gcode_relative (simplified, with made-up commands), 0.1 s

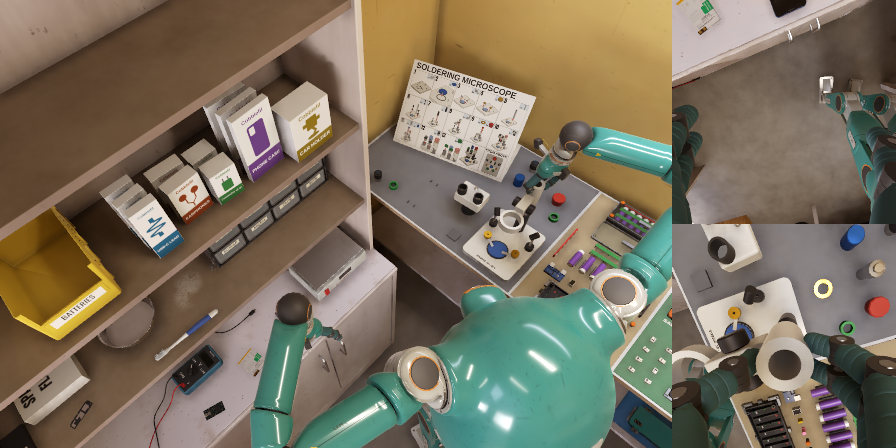R 418 -319 239, 15 6 -99, 16 -99 -3, 29, tips 0 -24 145, 12 23 146, -12 22 146. L 223 421 204, 0 0 -100, 0 -100 0, 126, tips 0 75 145, 12 -74 147, -12 -74 147. Base. Camera -198 390 1350, 54 -11 -84, -33 -94 -9

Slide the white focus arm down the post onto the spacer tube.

T1 G91 G1 X0.7 Y0.5 Z-10.9 A0.0 B0.0 C0.0 S14.6
T1 M100 (thumb) 0.0 -4.1 2.0
T1 M100 (index) 0.0 2.0 1.0
T1 M100 (middle) 0.0 3.0 1.0
